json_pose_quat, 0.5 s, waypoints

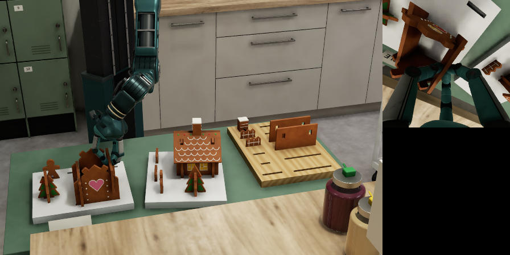R 240 -446 134, -4 -6 -100, 68 73 -7, 4, tips 0 -15 153, 7 4 152, -6 4 150. Base. Camera 1236 -1546 1030, -47 74 -47, 84 53 -1
{"arm": {"position": [0.240, -0.446, 0.134], "rotation": [0.008, -0.368, -0.929, 0.035], "gripper": 0.004, "thumb": [0.000, -0.015, 0.153], "index": [0.007, 0.004, 0.152], "middle": [-0.006, 0.004, 0.150]}, "base": [0.000, 0.000, 0.000]}

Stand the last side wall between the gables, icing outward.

{"arm": {"position": [0.240, -0.446, 0.105], "rotation": [0.008, -0.372, -0.927, 0.035], "gripper": 0.000, "thumb": [0.000, 0.002, 0.144], "index": [-0.003, -0.007, 0.143], "middle": [0.002, -0.005, 0.143]}}
